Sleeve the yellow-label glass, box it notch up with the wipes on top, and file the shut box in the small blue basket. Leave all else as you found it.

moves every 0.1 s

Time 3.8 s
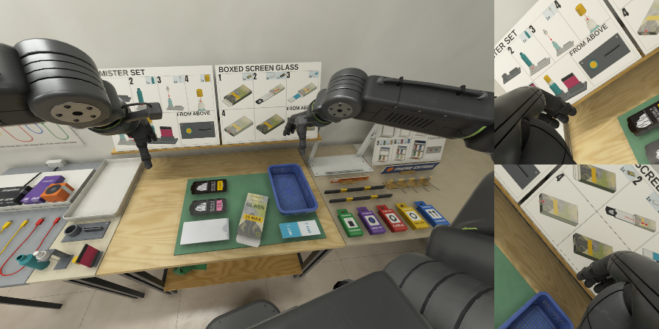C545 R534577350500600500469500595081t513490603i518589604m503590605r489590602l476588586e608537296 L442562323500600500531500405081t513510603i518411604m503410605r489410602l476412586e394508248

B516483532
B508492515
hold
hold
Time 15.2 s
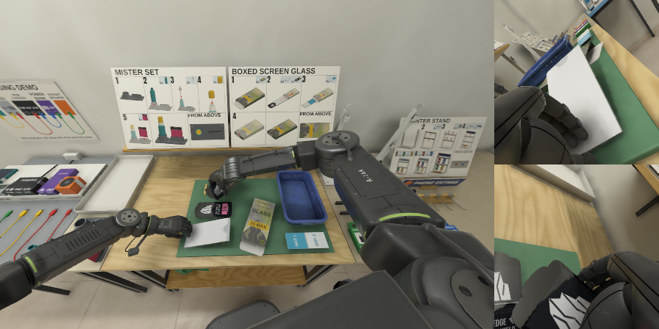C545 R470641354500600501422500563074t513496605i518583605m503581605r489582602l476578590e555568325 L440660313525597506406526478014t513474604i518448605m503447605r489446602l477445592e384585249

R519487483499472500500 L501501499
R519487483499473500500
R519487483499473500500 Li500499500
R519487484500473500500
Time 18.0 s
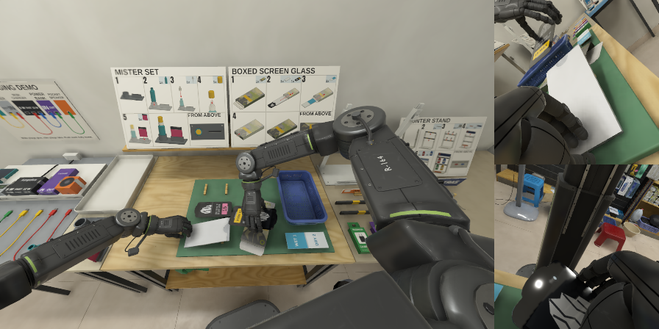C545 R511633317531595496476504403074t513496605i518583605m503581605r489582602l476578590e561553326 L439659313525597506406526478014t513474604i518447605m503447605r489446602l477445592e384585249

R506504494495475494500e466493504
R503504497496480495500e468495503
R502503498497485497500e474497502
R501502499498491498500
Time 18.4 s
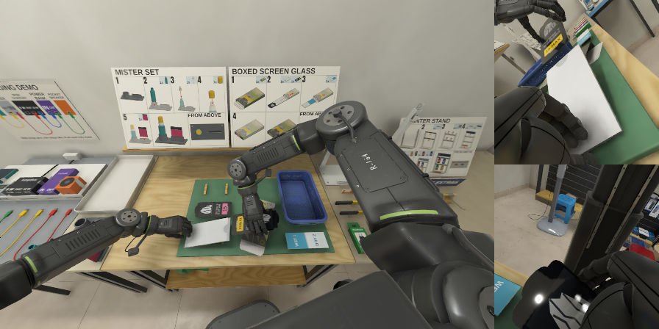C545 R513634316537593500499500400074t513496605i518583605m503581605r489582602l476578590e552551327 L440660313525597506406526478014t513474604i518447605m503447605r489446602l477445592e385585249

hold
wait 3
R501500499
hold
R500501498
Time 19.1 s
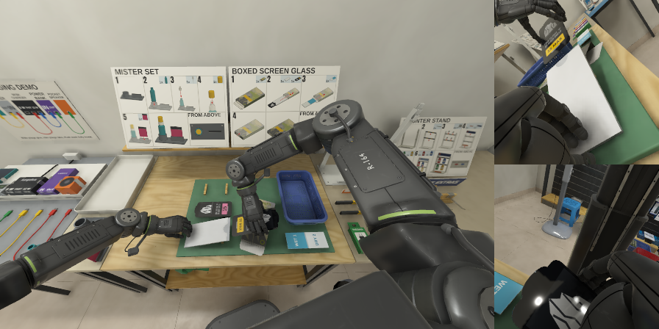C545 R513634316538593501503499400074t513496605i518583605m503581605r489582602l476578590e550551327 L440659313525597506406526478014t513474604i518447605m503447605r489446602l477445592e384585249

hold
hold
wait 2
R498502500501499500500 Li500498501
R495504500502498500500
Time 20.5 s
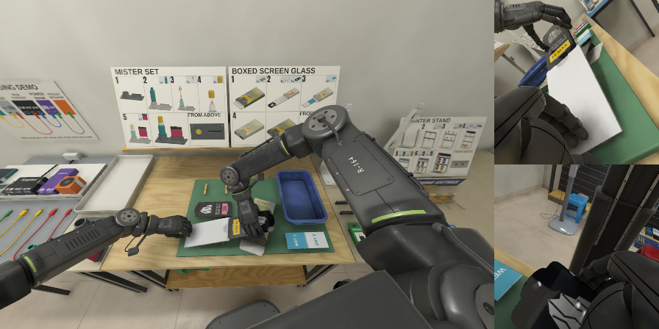C545 R510639316539592505507503400074t513496605i518583605m503581605r489582602l476578590e545554327 L440659313525597506406526478014t513474604i518448606m503447605r489446602l477445592e384584249

R490503499e489502499
R487504498500500501500e486503499 Li500497500
R482507498500500502500
R478509498
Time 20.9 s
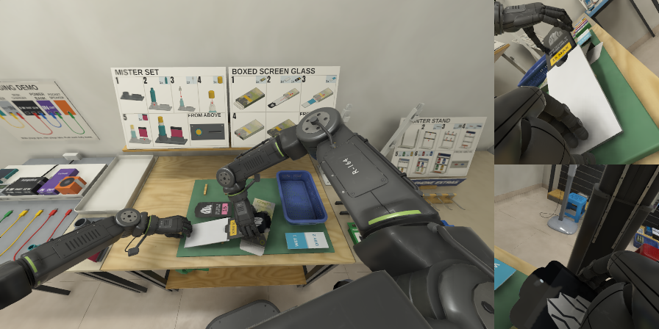C545 R506641316538592505507503400074t513496605i518583605m503581605r489582602l476578590e541555327 L440659313525597506406526478014t513474604i518447605m503447605r489446602l477445592e384585249

R475510498500500503500
R474510498
R473510499
R473509498
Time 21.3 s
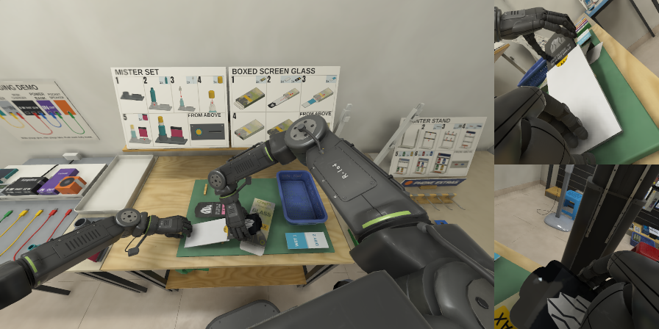C545 R498644316536593505507503400074t513496605i518583605m503581605r489582602l476578590e535559326 L440659313525597506406526478014t513474604i518447605m503447605r489446602l477445592e385585249

R477508498e477510494
R482506498i498496501r501498501
R489504499
Li500498501
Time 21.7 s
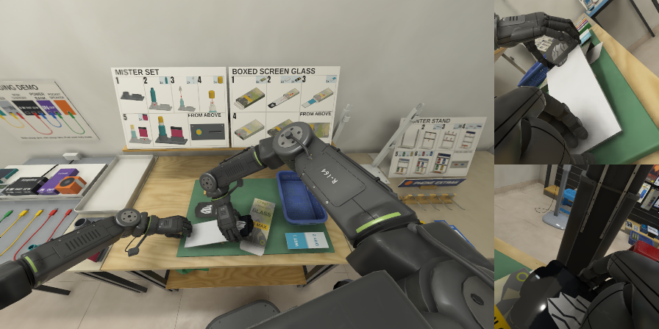C545 R492646315536593505507503400074t513496605i517583605m503581605r490582602l476578590e529562324 L440660313525597506406526478014t513474604i518447605m503447605r489446602l477445592e385585249

Ri500495501r499500500
R500500499500500501500
hold
hold
hold
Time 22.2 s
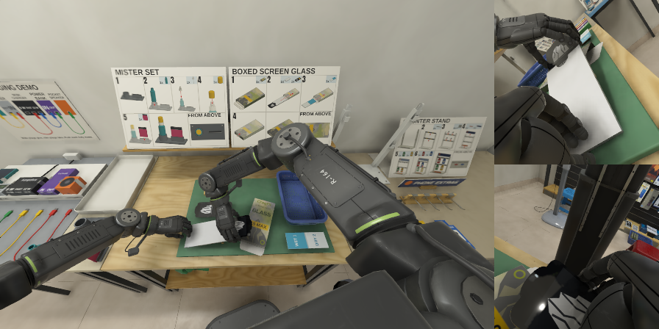C545 R490646315536593505507503400074t513496605i517583605m503581605r489582602l476578590e528562324 L440659313525597506406526478014t513474604i518447605m503447605r489446602l477445592e385585249

hold
R502499500
R502499501
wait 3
Rt500504500i500497500r501499500 Li500498500
Rt500501500i500499500r501500500
Rt500499500i500501500m500501500r500501500
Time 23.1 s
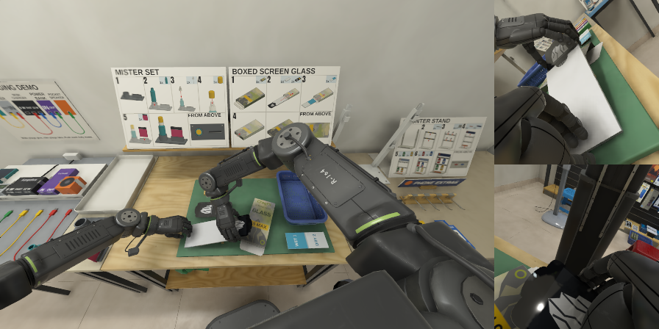C545 R491646316536593505507503400074t512496604i517583605m503581605r489582602l476578590e529562324 L440660313525597506406526478014t513474604i518447605m503447605r489446602l477445592e385585249

Rt500499500m500502500r499502500l500501500 Li500499501
Rt500498500i500502500m500503500r499503500l500502499
Rt500498500i500502500m500503500r500503500l500503499
Rt500496499i500504499m500504500r500504500l500504498
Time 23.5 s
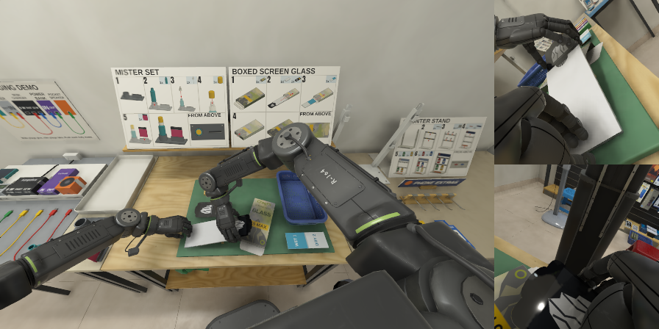C545 R491646316536593505507503400079t512493604i517586605m503584605r489585602l477579590e529562324 L440659313526597506406526478014t513474604i518448606m503447605r489446602l477445592e385585249

Ri500502500m500505500l500506497
Rr500503500l500507497
Rl500506497
Rr501501500 Li500498500
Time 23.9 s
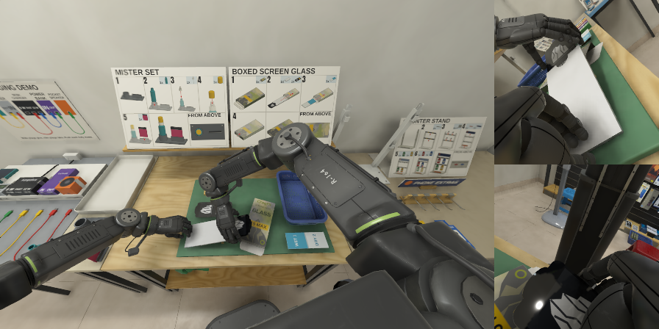C545 R491646316536593505507503400081t512490603i517587605m503588605r489589602l477586587e529562324 L440659313526597506406526478014t513474604i518448606m503447605r489446602l477445592e385585249

Ri501501500
hold
hold
hold
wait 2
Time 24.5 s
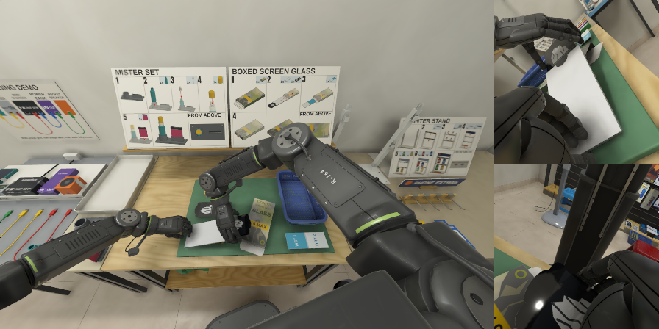C545 R491646316536593505507503400081t512490603i518588605m503589605r490589602l476588586e529562324 L440660313525597506406526478014t513474604i518447605m503447605r489446602l477445592e385585249

hold
R501499499
R501495499
R501490499e500492501
R500484499e499486501
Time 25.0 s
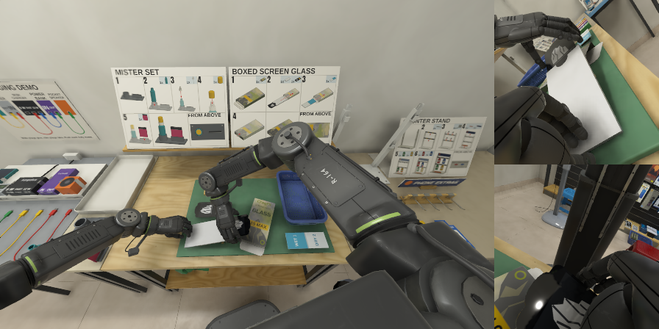C545 R491646316536593505507503400081t512490603i518588605m503589605r490589602l476588586e529561324 L440660313525597506406526478014t513474604i518447605m503447605r489446602l477445592e385585249

R500480500e498482501
R500481500e498483500 Le502499503
R500485499e499488500
R501490499e499493500 Li501499501
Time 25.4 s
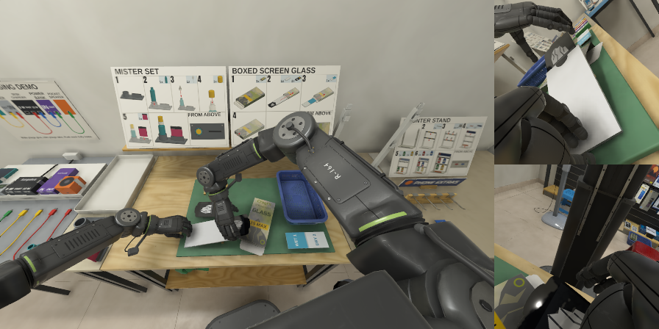C545 R490639316535593505507503400081t512490603i518588605m503589605r490589602l476588586e529556324 L440659313525597506406526478014t513474604i517447605m503447605r489446602l477445592e385584249

R501495499e499498500
Re498500500
hold
hold
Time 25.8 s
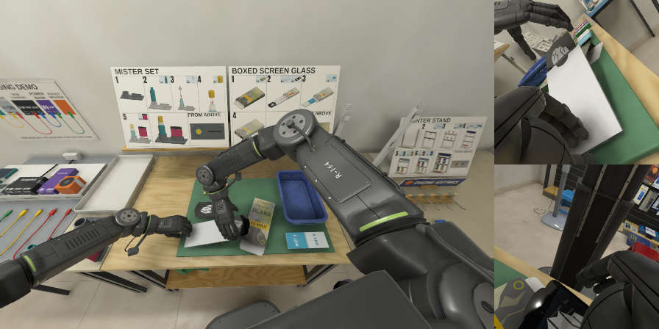C545 R490638316536593505507503400081t512490603i518588605m503589605r490589602l476588586e529554324 L440659313525597506406526478014t513474604i518448606m503447605r489446602l477445592e384584249

hold
R503498500500503503500t500507501i500496501m500497500r500498500l500498501 Li500499500
R505497500499507505500t500513501i500491501m500492500r500492500l500494503
R507494501497513509500t500515501i500487500m500488500r500489500l500492504
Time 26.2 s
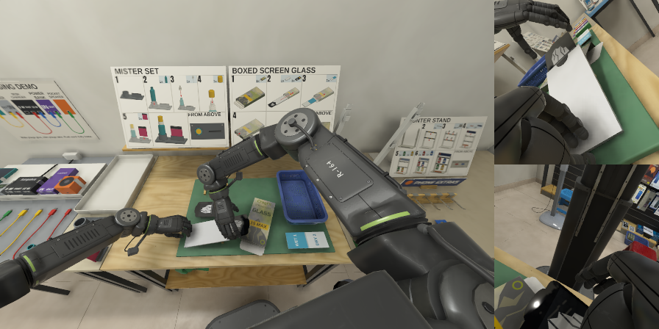C545 R491637316534594504504503400076t512496604i518584606m503586605r490586602l477585587e531554325 L440659313526596506406526478014t513474604i518447606m503447605r489446602l477445592e384584249

R509493502496518512500t500513500i500489500m500488500r500489500 Li499499500
R511491502495521514500t500512500i500490500m500488500r500489500l500494503
R511491502495522515500t500512500i500488500m500488500r500489500l500492502e550500504
R512491502494522515500i500489500m500488500r500489500l500490502
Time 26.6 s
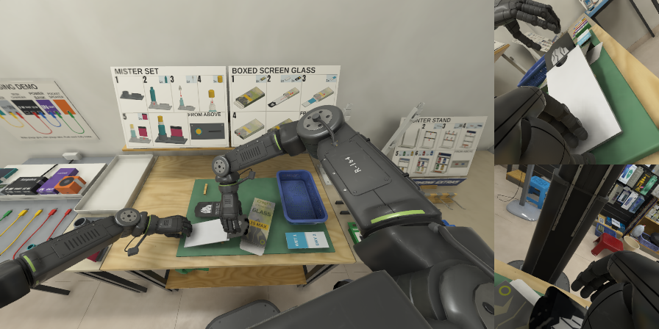C545 R492635316521598494485498401046t512512604i518569606m503571605r490572602l476577591e544553327 L440659313525597506406526478014t513474604i517447605m503447605r489446602l477445592e384584249

R511491502494522515500i500500499m500500499r500494500l500491501e553508498
R512491502494522515500t501511498i500499499m500499499r500494500l500492500e555512495
R512491502494522515500t500498500i500499500m500499500l500498500e554514492
R512491501495522515500t501503499i500493500m500495500l500496500e555519488 Li501499501
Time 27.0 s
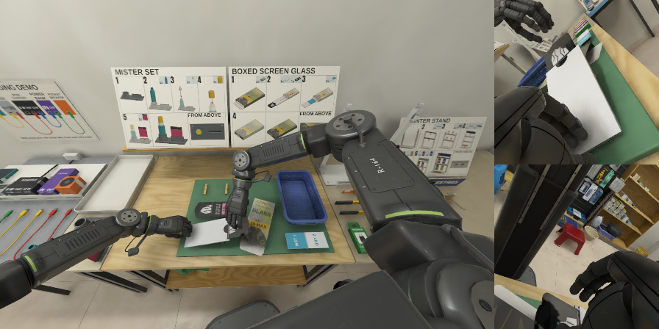C545 R495633316505599486466489407034t513520604i518566605m503567605r490565603l476566592e560556326 L440659313525597506406526478014t513474604i517448605m503447605r489446602l477445592e384584249

R512491501495522515500t500496501i500499501m500499501r500498500l500499500
R512492501495523515500t500499500i499500500l501497500
R512493501494523515500t500506500i500497500m500499500
R511496500494522515500t500499500i500499500m500497500 Li500498500
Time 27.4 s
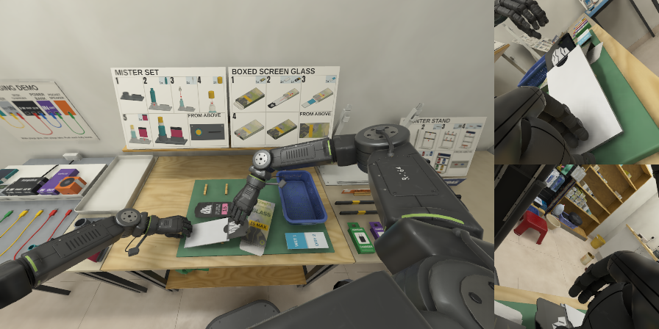C545 R497631317483597482445475420033t513519604i517562605m503565605r490562602l477564592e577561321 L439660313525597506406526478014t513474604i518448606m503447605r489446602l477445592e384584249

R511498500494522515500
R510500499495522515500e541522473
R510501499495523515500e539526470
R511502499495523515500e537526468 Li500498501
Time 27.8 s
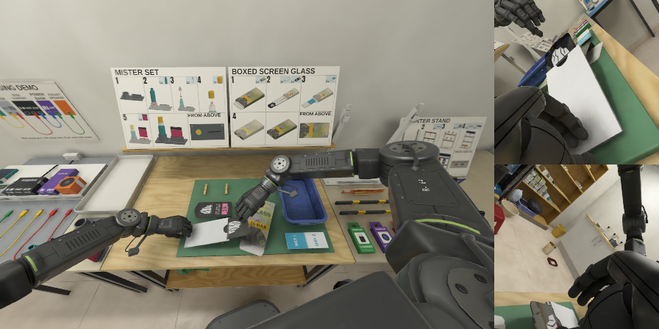C545 R500630317464591482433461436032t513517604i518562606m503562605r490562602l477564592e590567313 L439660313525597506406526478014t513474604i518448605m503447605r489446602l477445592e384584249

R511502499495523515500e535527465
R511502499495522516500e531527464 Li500497501
R510502499495522516500e529525463
R510502499495522515500e525524463
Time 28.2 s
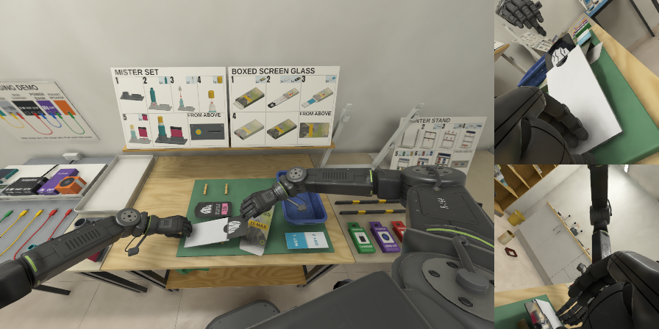C545 R502630317446583488428447456032t513517604i518562606m503562605r490562602l477564592e600575302 L439659313525597506406526478014t513474604i518448605m503447605r489446602l477445592e384584249

R510502498495523515500e523521463
R509502498494523515500e520524461
R509502498495523516500e517530455
R509502498495522516500e513537448
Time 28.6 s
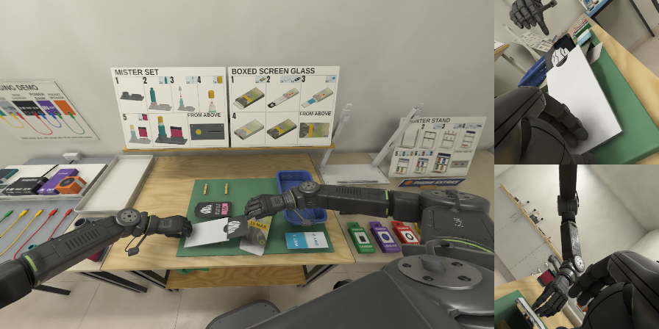C545 R504630317432573498429433477032t513517604i518562606m503562605r490562602l477564592e606582291 L439659313525597506406526478014t513474604i518448605m503447605r489446602l477445592e384584249

R509503498495522515500e509540444
R508508498496519512500e503538449
R505513498497515509500e497534459
R496516498498510506500e490532472
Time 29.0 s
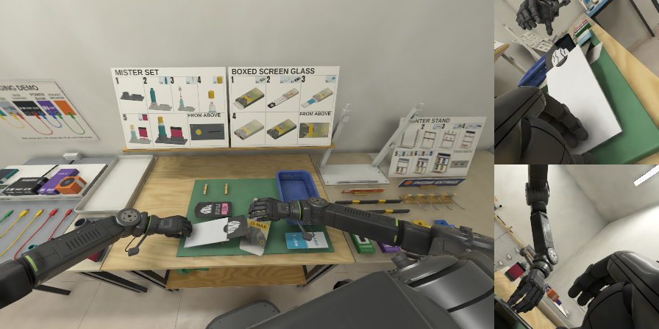C545 R506632317423563510436423494032t513517604i518562606m503562605r490562602l477564592e608593276 L439659313525597506406526478014t513474604i517448605m503447605r489446602l477445592e384584250

R487516498e485530483
R478515499e480530491
R473513499e477529495
R469511498e475529498 Li500496500
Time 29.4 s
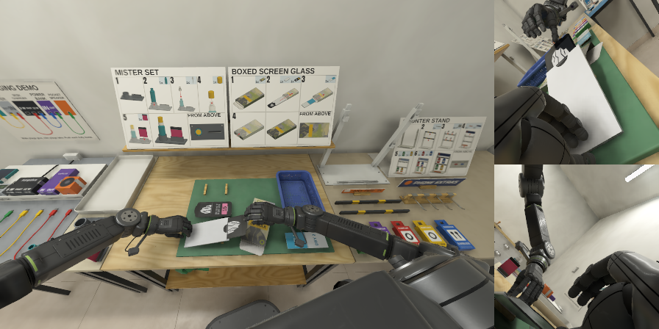C545 R502636317422561513438421497032t513517604i518562606m503562605r490562602l477564592e603603271 L439659313525597506406526478014t513474604i518448605m503447605r489446602l477445592e384584250

R467511498e473528499
R465511497e471527499
R465512498e470526499 Li501497501
R469514498e472522499
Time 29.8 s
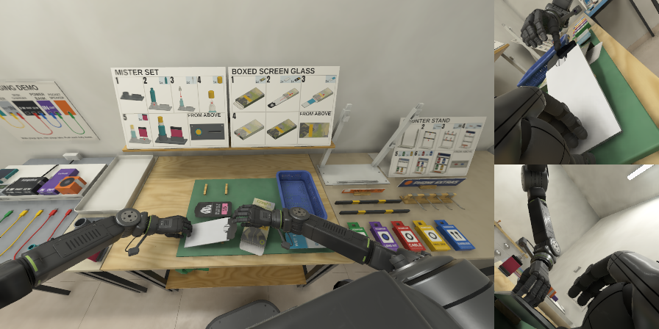C545 R491641317422561513438421498032t513517604i518562606m503562605r490562602l477564592e595611271 L439660313525597506406526478014t513474604i518447605m503447605r489446602l477445592e384584249

R475516498
R480518499499499500500
R483520499498497501500 Li500498501
R482518500496495502500
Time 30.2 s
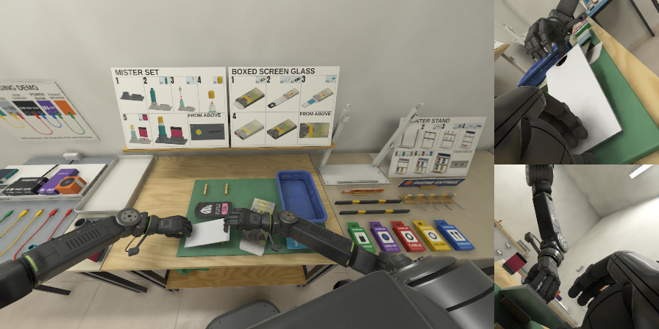C545 R483646316421561512439421498032t513517604i518562606m503562605r490562602l477564592e587617271 L439660313525597506406526478014t513474604i518447605m503447605r489446602l477445592e384584249

R480515501495493503500
R481512501494491503500 Li500498501
R484508501494491503500
R490505500495493502500
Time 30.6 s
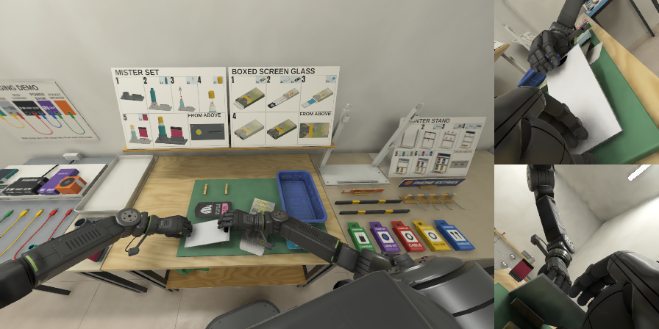C545 R477651316419558501442419497032t513517604i518562606m503562605r490562602l477564592e579620274 L439660313525597506406526478014t513474604i518447605m503447605r489446602l477445592e384584249

hold
Li500498501
hold
hold
Rt500502500i500496500m500497500r500497500l500499500
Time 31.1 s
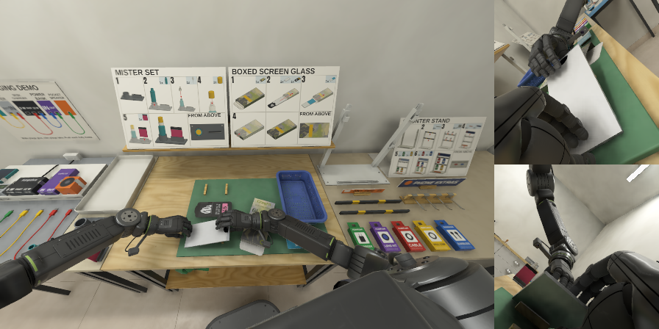C545 R476651316418558497443418498032t513517604i518562606m503562605r490562602l477564592e577620276 L439659313525597506406526478014t513474604i518447606m503447605r489446602l477445592e384584249

Rt500504500i500494500m500495500r500494500l500497500
Rm500495500
Rt500504500i500494500m500495500r500494500l500497500
Rt500504500i500494500m500495500r500494500l500496500
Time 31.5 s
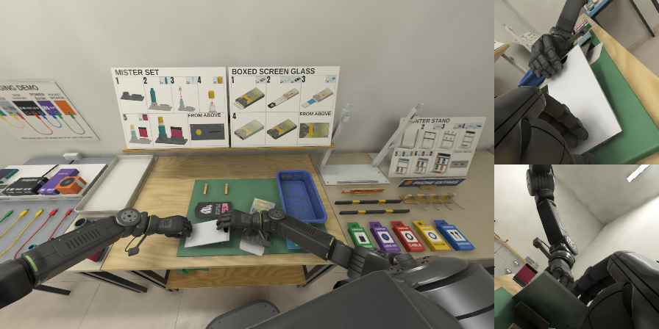C545 R476651316418558497442418498023t513521604i518556606m503556605r490556603l477561592e577620276 L439659313525597506406526478014t513474604i518447606m503447605r489446602l477445592e384584249

Ri500494500m500495500r500494500l500496500
Rt500504500i500494500m500495500r500494500l500496500
Rt500504500i500494500m500495500r500494500l500495500 Li500498500
Rt500504500i500498499m500494499r500494500l500495500
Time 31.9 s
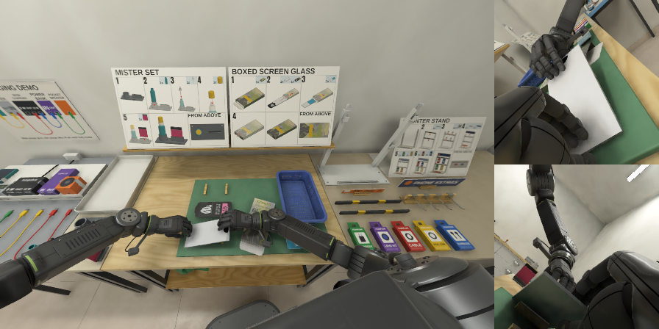C545 R476651316418558497442418498012t513525604i518549606m503550606r490549603l477556592e577620276 L439659313525597506406526478014t513474604i518447606m503447605r489446602l477445592e384584250

Rt500504500m500494500r500494499l500494500
Rt500504500m500495500r500495499l500494500
Rt500504500i500501500m500501500r500499499l500494500
Rt500501500m500499499r500499500l500494500
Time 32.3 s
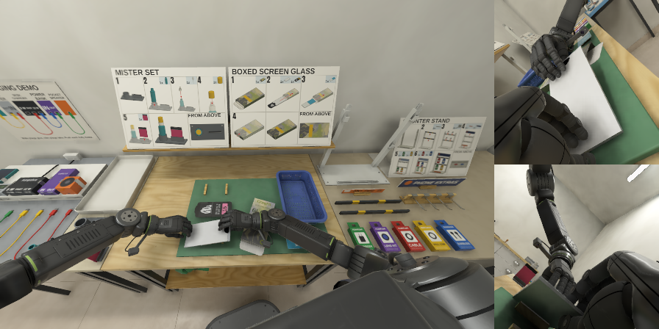C545 R476651316418558497442418497006t513528605i518548605m503546606r490544602l477549592e577620276 L439659313525597506406526478014t513474604i518447605m503447605r489446602l477445592e384584250

Rt500506498i500498499m500497498r500498499l500495500
Rt501512496i499494498m500494498
Rt501516493i499492497m500493497r501496498
hold
Ri500494498m501493497l500499500
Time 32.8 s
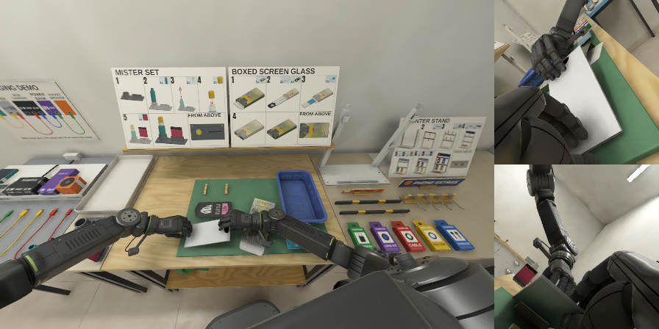C545 R476651316418557497443418497002t513531603i517545604m503546605r490545602l477543592e577620276 L439659313525597506406526478014t513474604i518447605m503447605r489446602l477445592e384584250

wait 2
L499498499t500507500i500491500m500494500r500494500l500494500
L496493499t500512500i500484500m500489500r500492500l501491500
R501499500 L492484501t500517500i499478499m500487500r500487500l500488500
R502497499 L489476505500499502500t500518500i499474497m500485500r500484500l500485499
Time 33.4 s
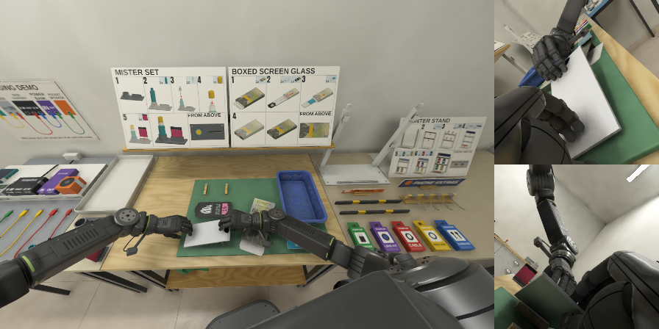C545 R476651316418557497443418497002t513531603i517545604m503545605r490544602l477543592e577620276 L439659313525597506406526478030t513481604i518437605m503440605r489441602l477438592e384583249

R503491499 L492470514499497504500t500519500i500483499m500483500r500480500l500484498
R506484499500501500500 L498466523498495508500t500517500i501488500m500480500r500483500l500484496
R511475498500503500500e521490500 L506465533496494511500t500518498i501490499m500480499r500483498l500485494e505470529
R518469496500506500500t501515495m500495498r500499500 L511465540496492513500t500515495i500487495m500481495r500481494l500486492e511466539
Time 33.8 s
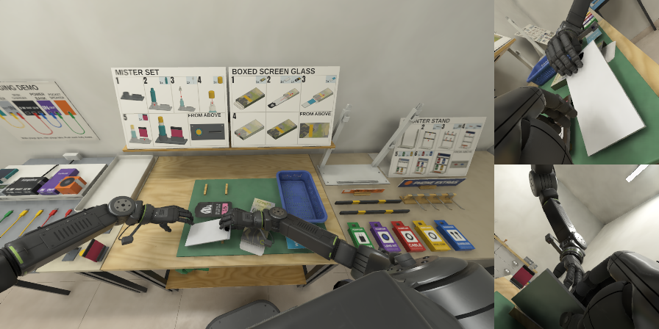C545 R477647316418558498442418498001t514531603i517546604m504544605r490543601l477543592e581619276 L437649319519598505405519474079t513506604i518413604m503415605r489417603l477417588e383577252

R527464492500511500500e537486478 L514465544496492514500t500515493i500488494m500487495r500486495l500486490
R535462488500516500500e541485464 L514467543496491514500m500491495r500489495
R539461486500519501500t500513495i500492497 L512472535497493511500
R540462485500520501500 L509479525498495508500t500502499l499497498
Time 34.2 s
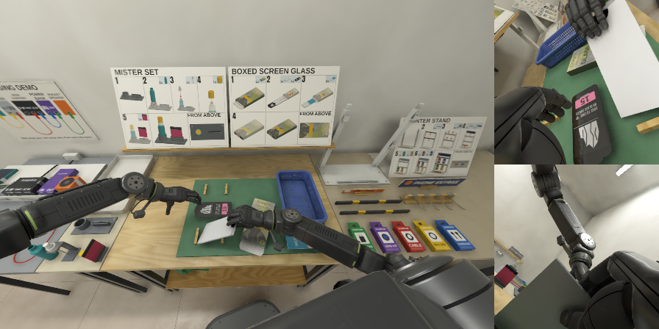C545 R485638314419558507442419505000t514533603i517547605m503545605r490543602l477543592e593614267 L440640330506600501406506466081t513520598i518402599m503402600r489402597l477406581e387566264

R533469488500517501500e527486455 L505487515499497505500l499497498
R525477491500513501500e518490464 L502494507500498503500
R515486494e508495477
Re503498488
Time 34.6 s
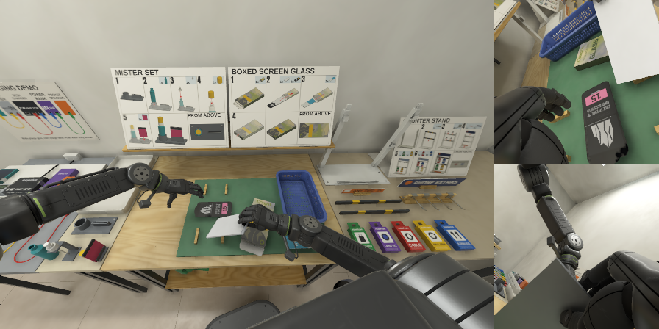C545 R495628312421558522444418515000t514533603i518547605m503545605r490543602l477543592e600610256 L441636336500600500407500463081t513520598i518401598m503401599r489400596l476404579e390563268

L500499500
Rt499511496i499490496m501494497r500498499
hold
hold
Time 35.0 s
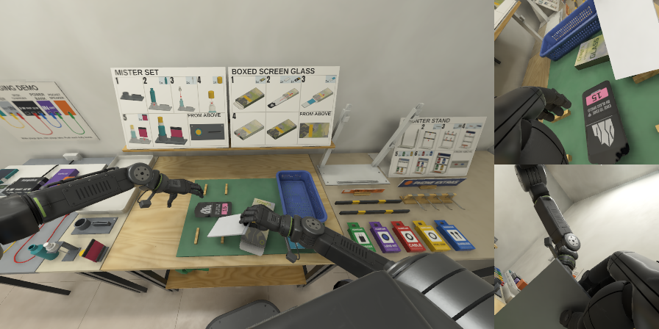C545 R496628311421557523445418516000t514533603i518547605m504544605r490543602l477543592e601610254 L441636336500600500407500463081t513520598i518401598m503401599r489400596l476404579e390563268

hold
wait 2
R499499499 L500500498
hold
Rt498512495r500499500
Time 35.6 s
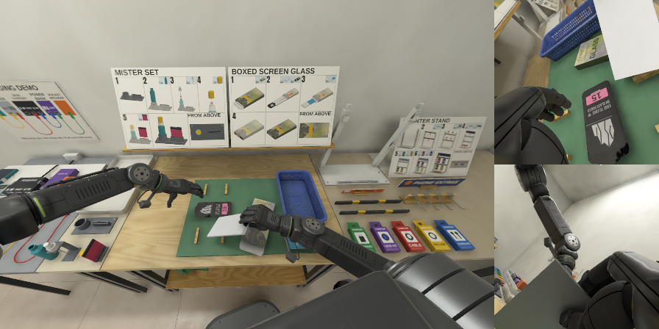C545 R496628311421557523445418516000t514532604i518546605m504544605r490543602l477543592e600610254 L441636336500600500407500463081t513520598i518401598m503401599r489400596l476404579e390563268

hold
hold
R500500499
B499500499
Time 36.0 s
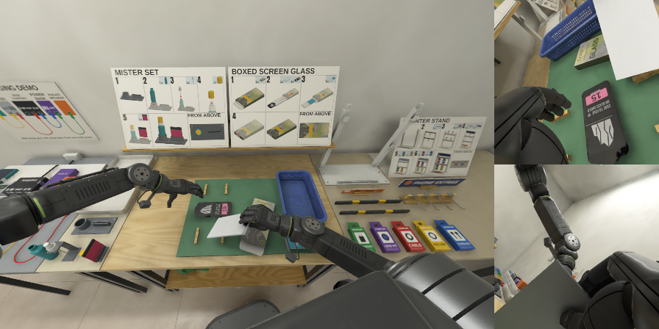C545 R496628311421557523445418516000t514532603i518546605m504544605r490543602l477543592e600610254 L441636336500600500407500463081t513520598i518401598m503401599r489400596l476404579e390563268

B498500497
B496500495
B494500493
B493500491
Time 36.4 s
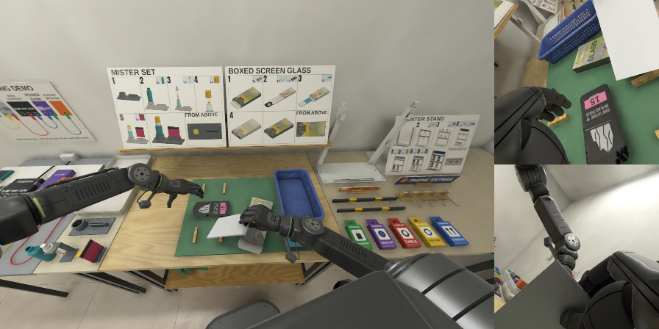C545 R496628311421557523445418516000t514532603i518546605m504544605r490543602l477543592e601610254 L441636336500600500407500463081t513520598i518401598m503401599r489400596l476404579e390563267

B492500489
B491500488
B490500487
B490500486
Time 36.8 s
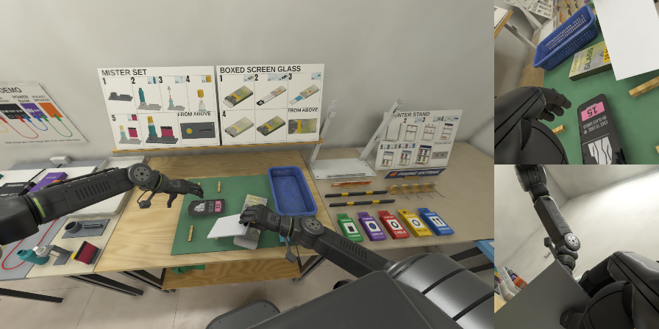C545 R496628311421557523445418516000t514532603i518546605m504544605r490543602l477543592e600610255 L441636336500600500407500463081t513520598i518401598m503401599r489400596l476404579e389563267

B489500486
Ri499490496r500498499 B489500486
B490500487
B491500488
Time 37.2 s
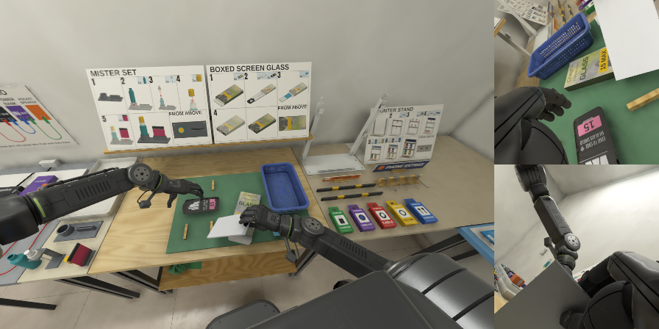C545 R496628311421557523445418516000t514532603i519546605m504544605r489543602l477543592e600610255 L441636336500600500407500463081t513520598i518401598m503401599r489400596l476404579e389563268

B492500489
B493500490
B494500492
B495500495
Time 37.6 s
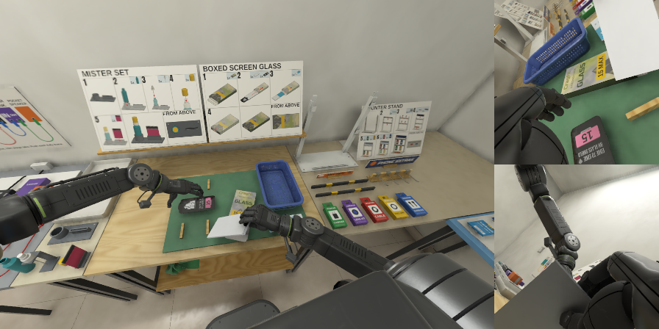C545 R496628311421557523445418516001t514532603i519546605m504544605r489543602l477543592e600610255 L441636336500600500407500463081t513520598i518401598m503401599r489400596l476403579e389563268

B497500497
hold
B499500498
Rt497512495i498490495r501498499 B498500497
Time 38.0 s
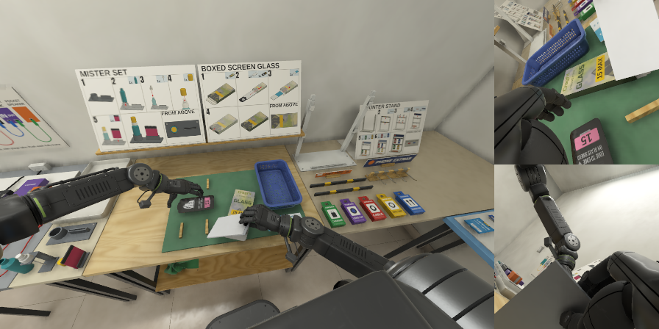C545 R496628311421557523445418516001t514532603i519546605m504544605r489543602l477543592e600610254 L441636336500600500407500463081t513520598i518401598m503401599r489400596l476403579e390563267

B496500494
B494500492
B493500491
B492500490
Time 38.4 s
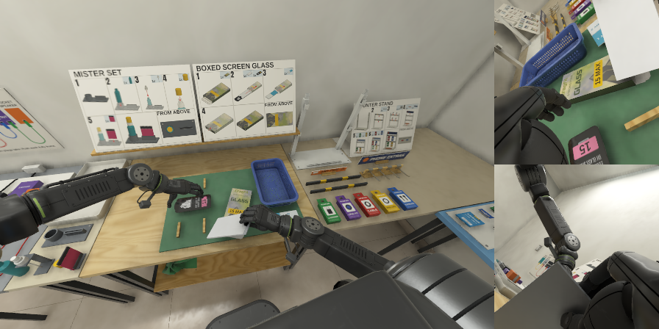C545 R496628311421557523445418516001t512531603i517545604m504544605r490543602l477543592e600610255 L441636336500600500407500463081t513520598i518401598m503401599r489400596l476404579e389563268

B491500488
B490500486
Rt499512496i500491496m500496498 L500499499 B489500486
B489499486
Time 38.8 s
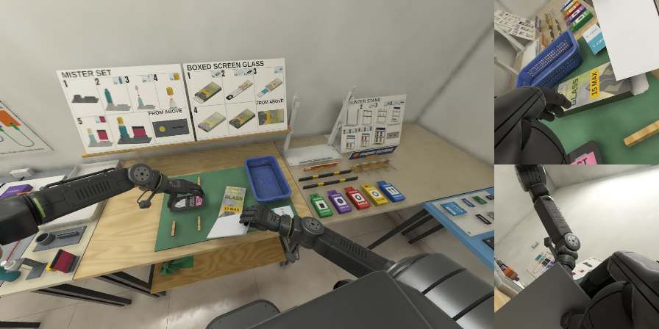C545 R496628311421557523445418516001t512531603i517545604m504544605r490542602l477543592e600610255 L441636336500600500407500463081t513520598i518401598m503401599r489400596l476403579e389563267

B490499487
B490500487
B491500488
B492500489
